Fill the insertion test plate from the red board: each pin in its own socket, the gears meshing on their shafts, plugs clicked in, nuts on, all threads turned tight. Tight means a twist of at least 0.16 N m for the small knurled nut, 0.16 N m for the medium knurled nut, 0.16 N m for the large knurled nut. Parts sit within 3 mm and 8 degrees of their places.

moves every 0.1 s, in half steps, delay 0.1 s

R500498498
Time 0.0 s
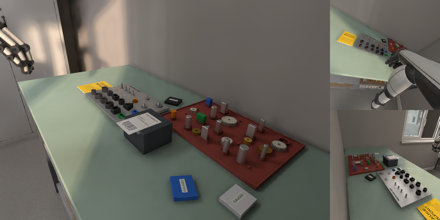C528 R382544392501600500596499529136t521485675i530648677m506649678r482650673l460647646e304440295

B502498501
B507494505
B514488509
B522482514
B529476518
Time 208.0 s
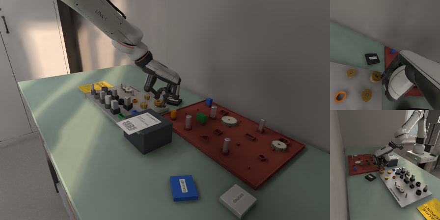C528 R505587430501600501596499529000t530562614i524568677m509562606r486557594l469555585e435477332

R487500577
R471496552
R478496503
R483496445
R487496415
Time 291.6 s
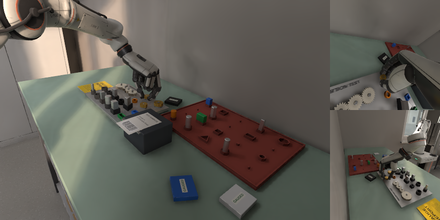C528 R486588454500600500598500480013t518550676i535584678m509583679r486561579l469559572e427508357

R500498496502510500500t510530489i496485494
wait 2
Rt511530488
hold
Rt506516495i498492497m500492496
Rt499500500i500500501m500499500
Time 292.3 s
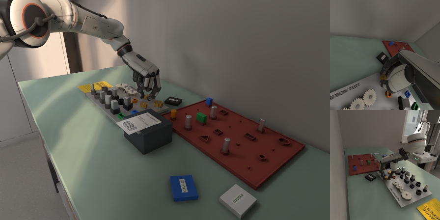C528 R486588454500600500597500475013t518549676i534584678m509584679r486561579l469559572e428509358

Rt500499500i500501500m500501500
Rt501499500i500502500m500501500
Rt501499500m500502500
R498498498t501498500i500502500m500503500
Rt502493500i499508499m500509499r500498505l501498504
Rt502494500i499507500m500506499l500498504
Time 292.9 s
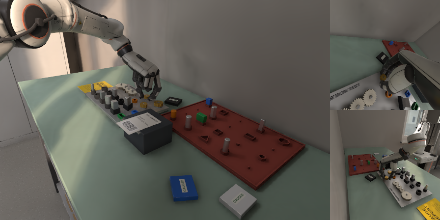C528 R486588454500600501597500475021t518545677i535588678m509588679r486561580l469559572e428509358

Rt502497500i499503500r500498509l501497508
Rr500498507l500499505
Rt501500500i500499500r500500505l500500504
Rr500500503l501500502
Rr500500503l501500502
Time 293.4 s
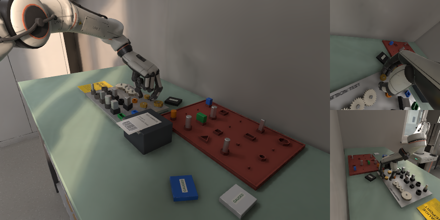C528 R486588454500600501597500475031t521541677i534592678m509593678r486558590l469556581e428510358

Rl501500502
R500492496r500499502l500500502
R500480496l500499502
R500470498
R500468498
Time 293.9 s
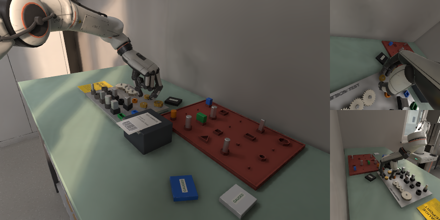C528 R486585454500600501597500475031t521541677i534592678m509593678r486557594l469555585e428509357

R498476498
hold
hold
hold
hold
hold
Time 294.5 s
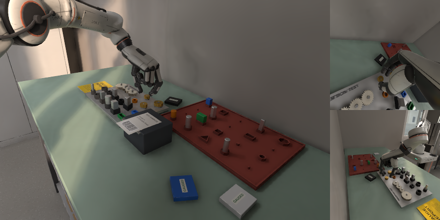C528 R485582454500600500597500475031t521541677i534592678m509593678r486557594l469555585e427508357

Rt500494501i499508502m500495496
Rt500477504i497526504m498478480
Rt500461502i496543501m499468453
Rt501459498i491538497m501477445
Rt501468495i492527494m502493459
Ri493513496m501500481
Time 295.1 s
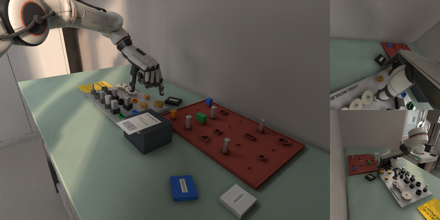C528 R485582454500600500597500475088t522492677i524643678m509560616r486557594l469555585e427508357

Rm500500493
Ri499501500m500502494
R500496496t500507501i500497501m500502496
R502490496t500513501i500492502
R504484496t500515501i500487502
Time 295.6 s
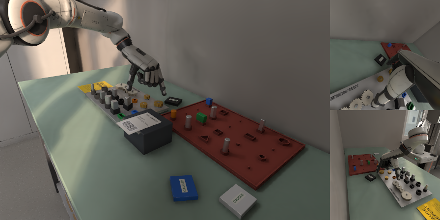C528 R486581454500600500597500475089t522493677i521645677m509562606r486557594l469555585e427508357

R510478495t500512500i500485501
R518478493t499512500i500489500
R522482493498494500500t499513500i500490500
R522490495498490500500t500513500i500490500
R524494493500486498500t500511500i500490500
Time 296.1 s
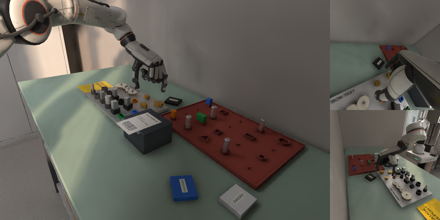C528 R490577453500600499598500478057t521514677i522623679m509562606r486557594l469555585e429507356

R530496494502484498500t500509500i500490500
R537494492502482498500t500509500i500490500
R545494491500482498500t500509500i500489500
R549494489502482498500t500509500i500488500
R551494489502480496500t500509500i500487500
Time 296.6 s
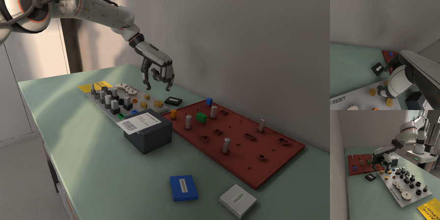C528 R501577452502600499600498495033t521529677i522606679m509562606r486557594l469555585e433500352

R551492489502480496500t500502499i500495499m500500499
R551494489502480496500t501512498i501486497m500500496r500501497l501501497
R553494489502480498500t500503500i499498500m500500501r499500500l501500500
R551494491502480498500t500505499i500494499m500499500r500500499l501500499
R551494491502482496500t499497501i499504501m500500502r500500501l500500501
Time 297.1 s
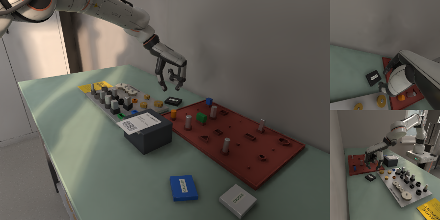C528 R514576450504600500599496512018t522538676i522595678m509562604r486557593l470556584e438496347

R551492489502480496500t500497501r500500501l500500501
R551492489502480496500t500497501
R553494489504480498500
R551496489504482498500
R553494487504482496500
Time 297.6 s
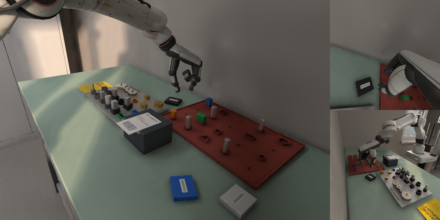C528 R530575447506600502594494532022t521536677i521597678m509562605r486557594l470555585e445494342

R551494489502480496500
R551494489502480498500
R551494489504482498500
R549494491504482498500
R543494491504482498500
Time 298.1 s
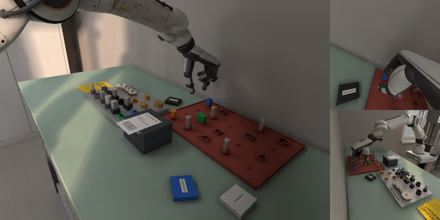C528 R542574445508600504588492547022t521536677i521597678m509562605r486557594l470555585e451495340

R537496492504484498500
R526496494502484498500
R520500493502484498500
R522500493
R525504491
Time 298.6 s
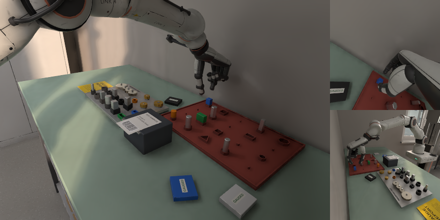C528 R550574444508599506579490560022t521536677i521597678m509562605r486557594l470555585e457498337

R518506495
R508508496
R502504496
hold
hold
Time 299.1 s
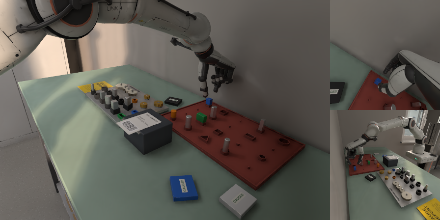C528 R554576443508599506579490560022t521536677i521597678m509562605r486557594l470555585e459501337

hold
R500514500t500504500i500497500
R500528500t500506500i500495500
R498534498i500495500
R498530498t500505500i500495500
R498528498t500504500i500495500
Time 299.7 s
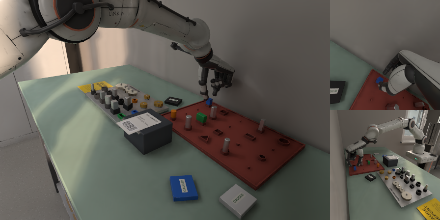C528 R554582444508599506579490560014t521542677i522592678m509562605r486557594l470555585e460503338

R500524498t500504500i500494500
R500512496t500504500i501494500
Rt500504500i501494500
Rt500504500i501494500
Rt500501500i500497500
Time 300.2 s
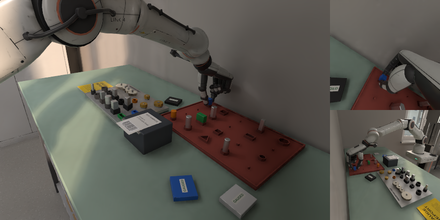C528 R554587444508599506579490560004t522547677i523584679m509562605r486557594l470555585e460504339

Rt500509497i501491497m500500498r500500498l500500499
Rt501518494i502483493m500500495r500500496l501500496
Rt502525491i504477490r500500496
Rm500500495r500500496l501501496
R498494498t503525491i504477491m500500496r500500496l501501496
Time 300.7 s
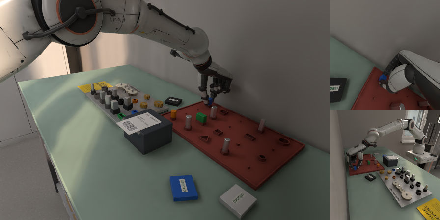C528 R554587444508599506579490560001t521549676i523581678m509562601r486557590l470556581e460504339

R498478498m500500496r500501496
R490464495m500500496r500501496l500501497
R467462486t503524492m500500496r500501496l500501497
R437474476m500500496r500501496l500501497
R414482471498498500500m500500496r499501497l500501497
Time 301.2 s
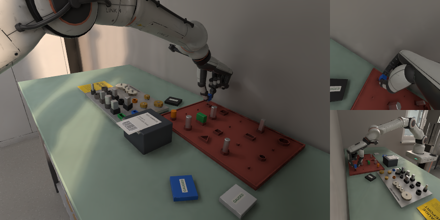C528 R549581442508599507579489560001t521549676i523581678m509562594r486558583l470558575e455494335

R404490468498498502500
R398494466m500501497r499502498l500501498
R394496464498500504500
R392494462496498504500
R394496462r500502499
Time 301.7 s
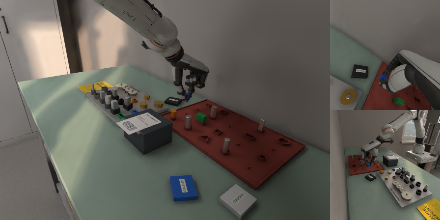C528 R525579435508599507579489561002t521549676i523581678m509564590r485560580l469559572e443478328

R394496464496500506500
R396496464496500506500
R396496464
R400496466496500504500
R410498469
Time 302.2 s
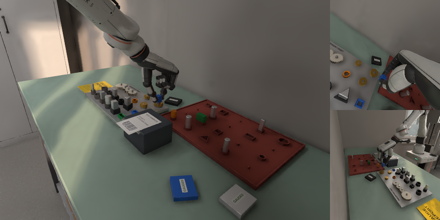C528 R497578425507600506579491561002t521549676i523581678m509564589r486561579l469559572e429466318

R424500471496498506500
R441508478
R461514486
R480512493498500502500
hold
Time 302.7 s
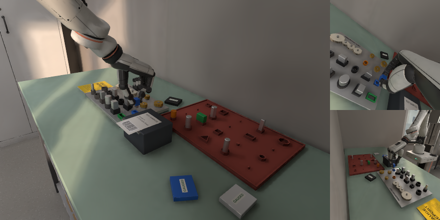C528 R478579419505600504578494562002t521549676i523581678m509564589r486561579l469559572e422461312

hold
hold
hold
R498506494502504500500
R496512492504506498500
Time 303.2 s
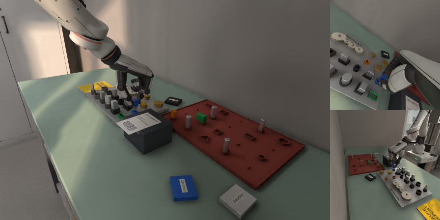C528 R478580419504600503578495562002t521549676i523581678m509564589r486561579l469559572e422461312

R498514494502504496500
R500510496
R498512496
R498512496
R500514496
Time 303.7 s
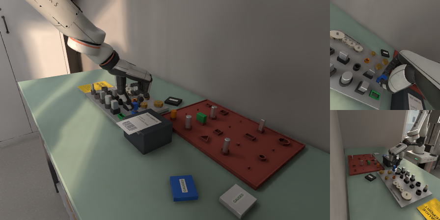C528 R477583419506600505580492559002t521549676i523581678m509564589r486561579l469559572e422462313

R500520496
R498522496
R498526496
R500522496
hold
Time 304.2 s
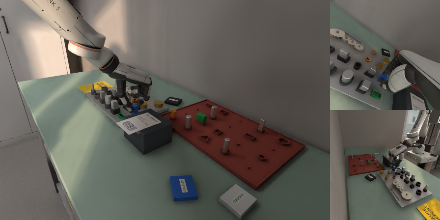C528 R477586419506600505580492559001t521550676i523581678m509564589r486561579l469559572e422463315

hold
R500512496
R500504496
R500500496
R500496496
hold
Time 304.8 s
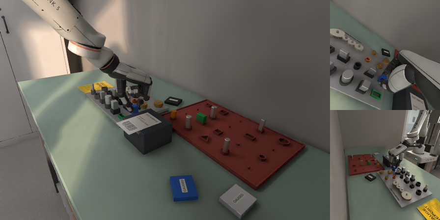C528 R477585419506600505580492559002t521549676i523581678m509564589r486561579l469559572e422463314

R500496496
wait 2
Rt501512496i502488496
Rt499500500i500499500
Rt500499500i500501500
Rt500499500i500501500
Rt500498500i500502500
Rt500498500i499502500
Rt500492500i499509499m500499506r500497504l501498505
Rt500487500i499514500r500496505l500498504
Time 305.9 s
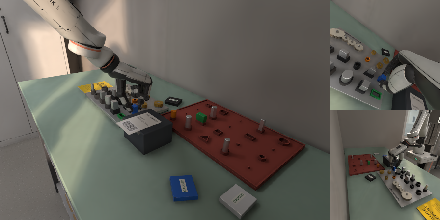C528 R477585419506600505580493559007t521546677i522585678m509564589r486561579l469559572e422462314

Rt500490500m500496507r500498509l501498508
Rm499499508r500500506l501499505
Rm499500507r500500503l501500502
Rm500502505r500500503l500500502
Rm500500503
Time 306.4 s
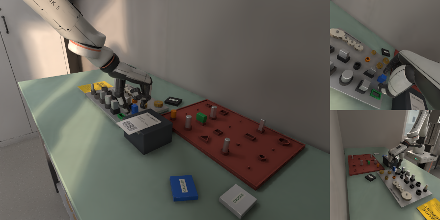C528 R477585419506600505580493559024t521534677i522599678m509561601r486558589l469556580e422462314

Rm500501503r500500503l500500502
Rr500500503l501500502
Rr500499502
R500488498l501499502
R500472498
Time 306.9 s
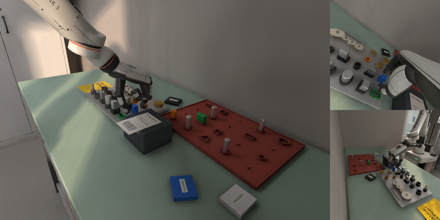C528 R477584419506600505580493560025t521534677i522599678m509562605r486557594l470556584e422462314

R510456497
R531448492
R557454489500506502500
R581468489498512506500
R593488488496516506500
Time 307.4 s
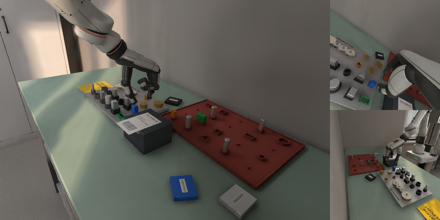C528 R489574417504600504583494556025t521534677i522599678m509562605r486557594l470555585e424461310

R597498486496514506500
R591502485498512504500
R581502487498512502500
R567504490498512502500
R547510493
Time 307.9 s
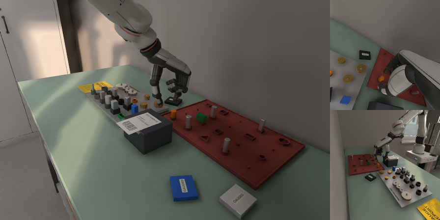C528 R510574414499600500588500547025t521534677i522599678m509562605r486557594l470555585e432465315

R526510494
hold
R500498498
hold
hold
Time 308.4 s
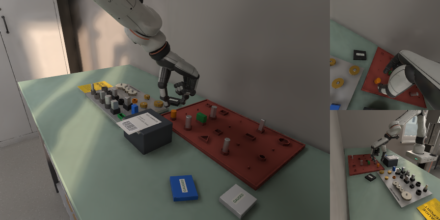C528 R515576413499600500589500545025t521534677i522599678m509562605r486557594l470555585e436467317

hold
R498510498t501503500i500496500
R498522498t501505500i500494500
R498528498t500505500i500494500
R498524500t500504500i500494500
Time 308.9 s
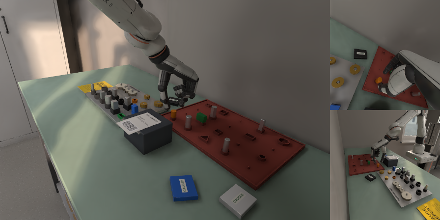C528 R515580414500600500589500545018t522538677i522594678m509562605r486557594l470555585e436469318

R498524498t500504500i500494500
R498524498t500504500i500494500
R500522496t499504500i500493500
R500516498t500504500i501493500
R500508498t500504500i501493500
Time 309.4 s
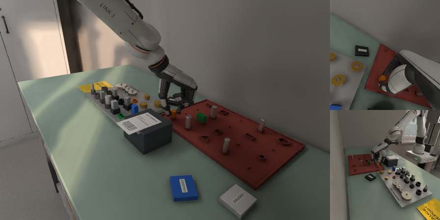C528 R514586414500600500589500545009t521544677i522585679m509562605r486557594l470555585e437470320

Rt500501500i500497499
Rt501509497i502489496m500500498r500500498l500501498
Rt502519494i503481493m500499495r500500496l501500496
Rt502526491i504476490r500500496l501501496
Rt502524492m500500495r500500496l501501496
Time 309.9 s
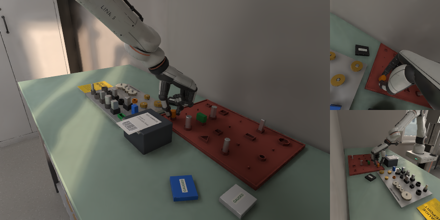C528 R514587414500600500589500545005t521546676i522582678m509562601r486557590l470556581e438470321

R500496498t503524492i505475490m500500495r500500496l501501496
R498480498r500501496
R494464500m500500496r500501496l500501497
R477454515i502475490m500500496r500501496l500501497
R458458530m500500496r499501496l500501497
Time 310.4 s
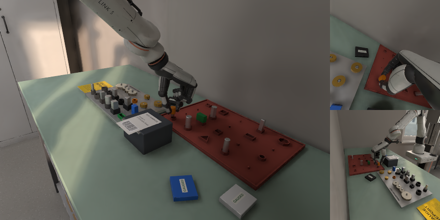C528 R513582414500600500589500545004t521546676i525582678m509562595r486557584l470558576e437469320

R439472546m500500496r499501497l500501497
R425488556
R418496559t504524492i504476491m500501497r500502498l500501499
R416498561
R420498559
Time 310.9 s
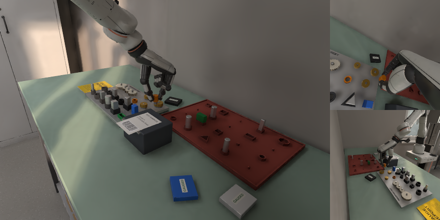C528 R495578429500600500589500545005t521546676i522582678m509563590r486559580l469559573e430469323

R422498557m500501499r499502499
R429500552
R439500544
R456508531
R471514518
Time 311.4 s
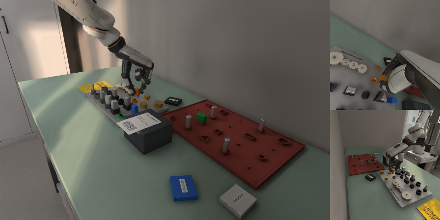C528 R477578443500600500589500545006t521546676i522582678m509564589r485561579l469560572e424474332

R486510507
hold
hold
hold
R502502496504500502500
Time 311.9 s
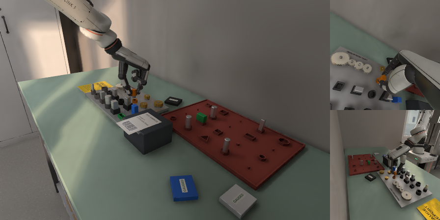C528 R474580445500600500589500545006t521546676i522582678m509564589r485561579l469560572e423475334

R504506494506500502500
R502510494504500502500
R500510496
R500510498
R500510496
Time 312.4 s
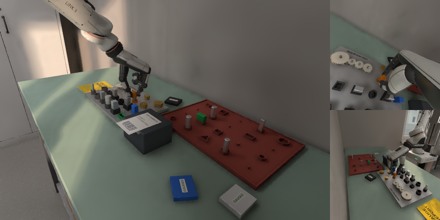C528 R475583445498600503589500545005t521546676i522582678m509564589r485561579l469560572e424475334

R498514496
R498520496
R498524498
R498526496
hold
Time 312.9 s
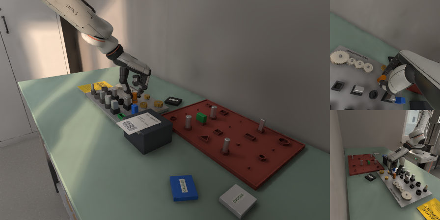C528 R475585445498600503589500545005t521546676i522582678m509564589r485561579l469560572e424476335

R498516496
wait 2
R498510496
R498504496
R498500498
R498496498
R498494498
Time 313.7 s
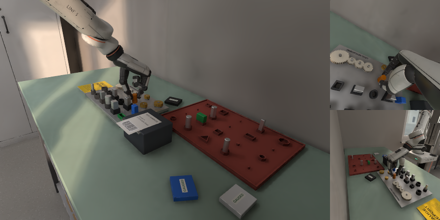C528 R475585445498600503589500545005t521546676i522582678m509564589r485561579l469560572e424476335

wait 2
Rt501512497i502487496
Rt500499500i500499500
Ri500501500
Rt500499500i500501500
Rt501499500i500501500
Rt501497500i500502499
R500498496t501491500i499511499m500498506r500498505l501497503
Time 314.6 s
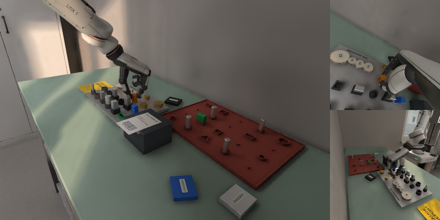C528 R474585445498600503589500545010t521544676i522585679m509564589r485561579l469560572e424476334

Ri499514498m500499506l500498504
Rt500495501i499509500m500499511r500498509l501498508
Rt500500501i500502500m499500506l500499505
Rt500501500m499501505r500501505
Ri500498500m500500503r500500503l501500502
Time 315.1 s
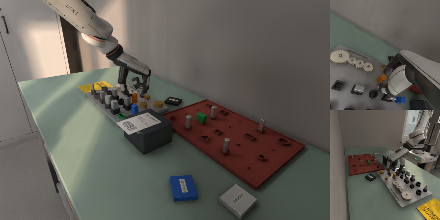C528 R474585445498600503589500545023t521536677i522598678m509562599r486558589l469556580e424476334

R500498498m500500503r500500503l501500502
Rm500500503r500499502l501500502
R502488496m500500503r500499502l500500502
R504470494m500500503
R519458489l501499502
